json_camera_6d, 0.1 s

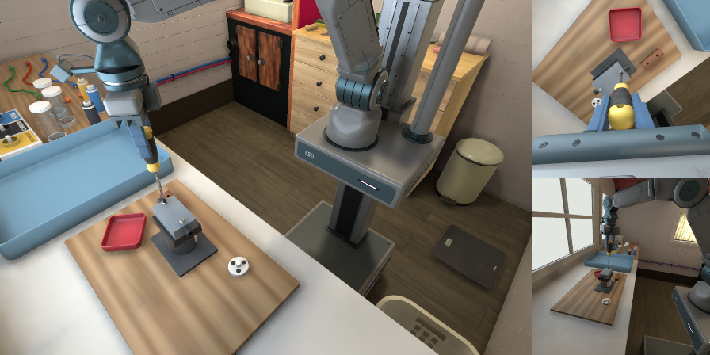R -223 -60 555, 0 74 67, -15 -66 73, 29. Camera 616, 0 -74 -67
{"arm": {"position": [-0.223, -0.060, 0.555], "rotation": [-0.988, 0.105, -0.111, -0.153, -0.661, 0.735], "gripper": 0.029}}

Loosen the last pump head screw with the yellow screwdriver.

{"arm": {"position": [-0.223, -0.060, 0.555], "rotation": [-0.988, 0.104, -0.112, -0.153, -0.661, 0.735], "gripper": 0.020}}
